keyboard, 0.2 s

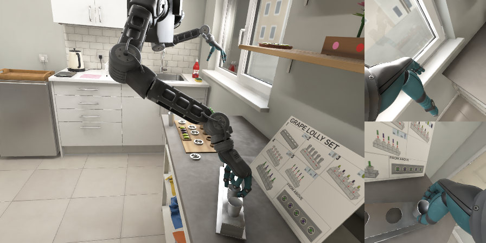R 213 462 595, -1 100 -2, 69 -1 -73, 39, tips 15 16 125, 24 70 126, 6 69 126, -10 43 56. L 261 169 1674, 0 100 0, -99 0 16, 96, tips 15 12 123, 21 -106 124, 4 -106 125, -13 -107 122. Base. Camera 553, 3 37 93, 100 -8 0

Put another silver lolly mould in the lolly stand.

R> r2 z15 thumb 0 -9 0 index 0 11 0 middle 0 12 -1 ring 0 -1 2
